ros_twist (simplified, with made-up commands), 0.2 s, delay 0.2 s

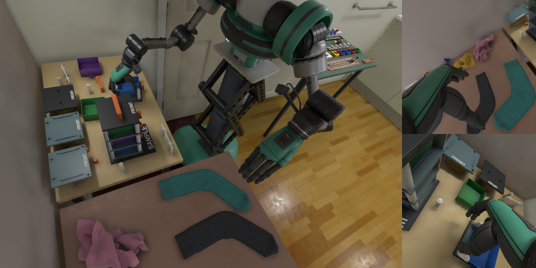R 503 -171 915, -20 8 -98, 91 -35 -22, 59, tips 15 10 124, 23 84 126, 6 84 125, -10 40 66, -21 39 59. L 381 431 1109, 0 0 -100, -100 0 0, 96, tips 15 12 123, 21 -106 124, 4 -106 126, -13 -107 122, -28 -104 102. Base. Camera 752 502 1599, -47 -38 -80, -78 60 18

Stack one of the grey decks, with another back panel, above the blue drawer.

right_twist: {linear: {x: 0.036, y: 0.023, z: -0.043}, angular: {x: -0.05, y: -0.03, z: -0.01}}
right_gripper: {position: 0.058}
right_thumb: {thumb_x: 0.000, thumb_y: 0.000, thumb_z: 0.000}
right_index: {index_x: 0.000, index_y: 0.000, index_z: 0.000}
right_middle: {middle_x: 0.000, middle_y: 0.000, middle_z: 0.000}
right_ring: {ring_x: 0.000, ring_y: 0.000, ring_z: 0.000}
right_little: {little_x: 0.000, little_y: 0.000, little_z: 0.000}
left_twist: {linear: {x: 0.000, y: 0.000, z: 0.000}, angular: {x: 0.00, y: 0.00, z: 0.00}}
left_gripper: {position: 0.096}
left_thumb: {thumb_x: 0.000, thumb_y: 0.000, thumb_z: 0.000}
left_index: {index_x: 0.000, index_y: 0.000, index_z: 0.000}
left_middle: {middle_x: 0.000, middle_y: 0.000, middle_z: 0.000}
left_ring: {ring_x: 0.000, ring_y: 0.000, ring_z: 0.000}
left_little: {little_x: 0.000, little_y: 0.000, little_z: 0.000}
cmd_vel: {linear: {x: 0.000, y: 0.000}, angular: {z: 0.00}}
